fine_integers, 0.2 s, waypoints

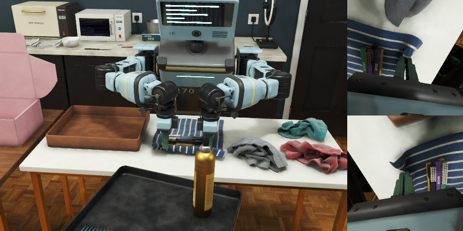R 588 -90 839, 1 1 -100, -100 0 -1, 2. L 591 69 839, 0 1 -100, 100 0 0, 6. Base. Camera 1674 38 1477, -90 -8 -43, -9 100 1
58766,-9007,83932,-22097,22197,19,184,59111,6949,83861,-22148,-22175,-135,586,0,0,0

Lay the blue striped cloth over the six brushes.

58346,-9047,84232,-22003,22101,-154,289,58791,6918,84161,-22225,-22254,-347,439,-14,10,0
